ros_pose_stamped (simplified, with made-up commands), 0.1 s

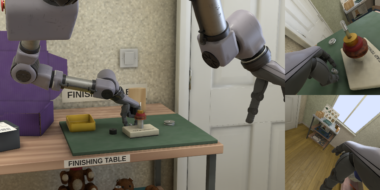R 487 -386 271, 0 0 -100, 100 0 0, 96, tips 15 -12 123, 26 105 124, 5 106 125, -16 106 122, -40 102 103. L 379 477 32, 2 2 -100, -93 -38 -2, 13, tips 14 -25 125, 22 -63 126, 5 -44 67, -12 -41 59, -27 -39 54. Base. Camera -78 -1260 524, 27 94 -20, 96 -28 0
right_pose: {position: {x: 0.4869, y: -0.3861, z: 0.2706}, orientation: {x: -0.707, y: -0.707, z: 0.000, w: 0.000}}
right_gripper: {position: 0.0960}
right_thumb: {thumb_x: 0.0150, thumb_y: -0.0120, thumb_z: 0.1231}
right_index: {index_x: 0.0259, index_y: 0.1054, index_z: 0.1244}
right_middle: {middle_x: 0.0050, middle_y: 0.1063, middle_z: 0.1253}
right_ring: {ring_x: -0.0161, ring_y: 0.1062, ring_z: 0.1217}
right_little: {little_x: -0.0397, little_y: 0.1020, little_z: 0.1032}
left_pose: {position: {x: 0.3788, y: 0.4768, z: 0.0323}, orientation: {x: -0.830, y: 0.558, z: -0.003, w: 0.012}}
left_gripper: {position: 0.0134}
left_thumb: {thumb_x: 0.0145, thumb_y: -0.0249, thumb_z: 0.1247}
left_index: {index_x: 0.0218, index_y: -0.0626, index_z: 0.1262}
left_middle: {middle_x: 0.0050, middle_y: -0.0439, middle_z: 0.0670}
left_ring: {ring_x: -0.0116, ring_y: -0.0412, ring_z: 0.0589}
left_little: {little_x: -0.0274, little_y: -0.0387, little_z: 0.0538}
base: {forward: 0.0000, left: 0.0000, turn_left: 0.000}

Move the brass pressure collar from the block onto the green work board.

right_pose: {position: {x: 0.4866, y: -0.3859, z: 0.2709}, orientation: {x: -0.707, y: -0.707, z: 0.000, w: 0.000}}
left_pose: {position: {x: 0.3793, y: 0.4762, z: 0.0500}, orientation: {x: -0.825, y: 0.565, z: -0.004, w: 0.012}}
left_gripper: {position: 0.0203}
left_thumb: {thumb_x: 0.0145, thumb_y: -0.0214, thumb_z: 0.1247}
left_index: {index_x: 0.0223, index_y: -0.0690, index_z: 0.1262}
left_middle: {middle_x: 0.0050, middle_y: -0.0441, middle_z: 0.0724}
left_ring: {ring_x: -0.0116, ring_y: -0.0404, ring_z: 0.0639}
left_little: {little_x: -0.0274, little_y: -0.0372, little_z: 0.0582}
base: {forward: 0.0000, left: 0.0001, turn_left: 0.000}
